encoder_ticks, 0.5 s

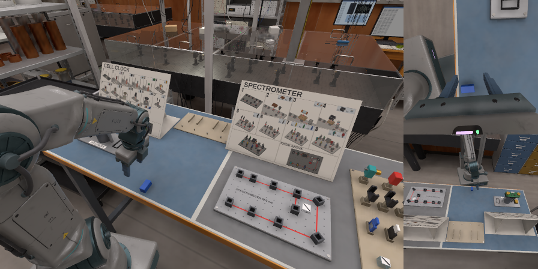R joints -39 -15 -44 137 6 53 -86, 338 2 80, 4 26 -97, 98 -19 -1, 60. Torso joints 423. Base. Camera -78 -333 595, 77 16 -62, 19 -98 -1
1599,1876,1546,3603,2112,2649,1069,60,423,0,0,2048

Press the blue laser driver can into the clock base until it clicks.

1618,1860,1422,3659,2120,2617,916,60,423,0,0,2048
